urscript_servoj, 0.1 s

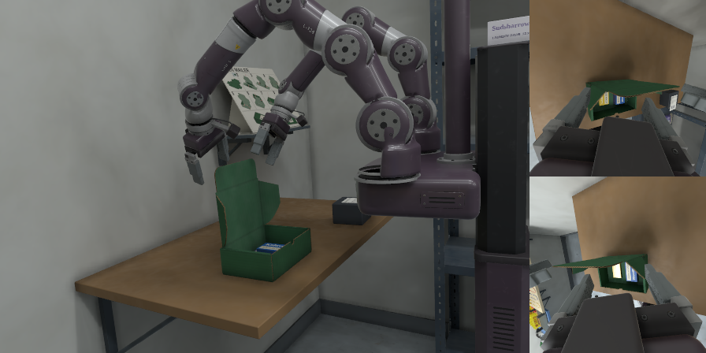R joints 0 5 35 93 45 37 -32, 489 -91 290, 28 43 -86, 3 -90 -44, 94. L joints 10 24 12 95 44 49 -49, 515 150 293, 21 -49 -84, -22 -87 45, 94. Torso joints 761. Base. Camera -125 1056 433, 47 -87 -16, -88 -46 -8
servoj([-0.0036, 0.0884, 0.6087, 1.6267, 0.7880, 0.6523, -0.5605]) # right
rq_move(0) # right
servoj([0.1721, 0.4179, 0.2181, 1.6632, 0.7631, 0.8542, -0.8629]) # left
rq_move(0) # left
set_torso([0.761])
set_base([0.000, 0.000, 0.0000])

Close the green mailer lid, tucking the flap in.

servoj([-0.0015, 0.0986, 0.6071, 1.6142, 0.7895, 0.6596, -0.5698]) # right
servoj([0.1724, 0.4206, 0.2171, 1.6602, 0.7628, 0.8543, -0.8578]) # left
set_base([0.000, 0.000, -0.0001])
